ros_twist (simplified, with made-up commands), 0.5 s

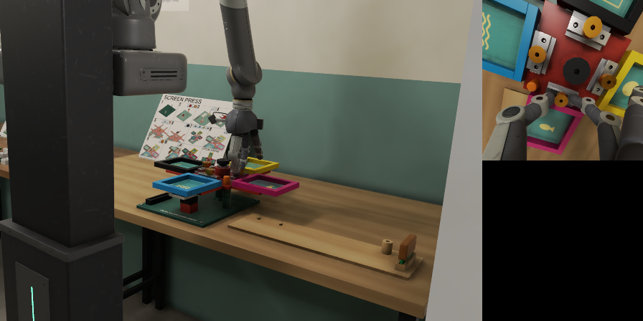R 539 49 924, 0 0 -100, 95 32 0, 27, tips 0 -27 176, 30 123 159, 0 24 178, -30 125 157. Base. Camera -595 -775 1267, 79 57 -22, 59 -80 5

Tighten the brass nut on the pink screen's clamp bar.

twist: {linear: {x: 0.000, y: 0.000, z: 0.000}, angular: {x: 0.00, y: 0.00, z: 0.00}}
gripper: {position: 0.008}
thumb: {thumb_x: 0.000, thumb_y: 0.000, thumb_z: -0.002}
index: {index_x: 0.000, index_y: 0.000, index_z: 0.000}
middle: {middle_x: 0.000, middle_y: -0.012, middle_z: -0.004}
ring: {ring_x: 0.000, ring_y: 0.000, ring_z: 0.000}
cmd_vel: {linear: {x: 0.000, y: 0.000}, angular: {z: 0.000}}
